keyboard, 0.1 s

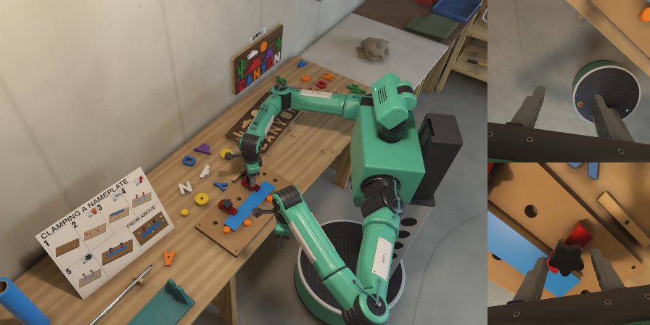R 27 1309 1069, 1 100 -1, -24 2 97, 58. L 127 1179 707, -1 100 -2, 18 2 98, 62. Base. Camera 1397, 0 75 66, 100 0 0

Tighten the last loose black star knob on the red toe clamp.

R> q12
